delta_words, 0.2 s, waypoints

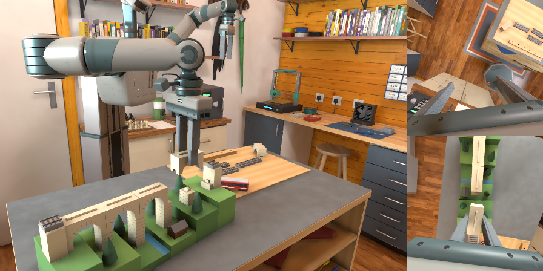R -32 270 684, 1 100 0, -64 0 77, 36. L 123 35 1612, 0 100 0, -35 0 -94, 128. Base. Camera 470, 1 29 96, 100 -4 0

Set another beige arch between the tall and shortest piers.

R left 19 down 32 near 20 ccw 4 close 36 L right 0 B500500500
